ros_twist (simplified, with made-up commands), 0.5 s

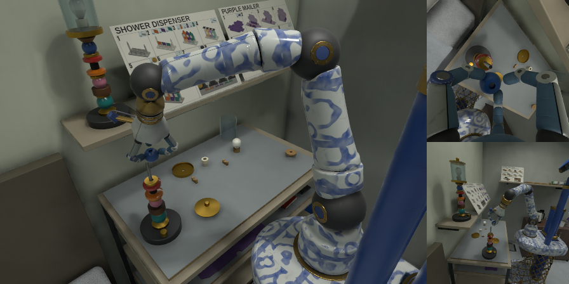R 484 228 325, 42 -8 -91, 18 -97 17, 35, tips 0 -32 133, 16 9 129, -23 14 132. Base. Camera -98 485 734, 65 -54 -54, -66 -75 -5

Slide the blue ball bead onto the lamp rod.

twist: {linear: {x: 0.040, y: 0.009, z: -0.028}, angular: {x: 0.01, y: -0.03, z: 0.00}}
gripper: {position: 0.020}
thumb: {thumb_x: 0.000, thumb_y: 0.000, thumb_z: 0.000}
index: {index_x: 0.000, index_y: 0.000, index_z: 0.000}
middle: {middle_x: 0.000, middle_y: 0.000, middle_z: 0.000}
cmd_vel: {linear: {x: 0.000, y: 0.000}, angular: {z: 0.000}}
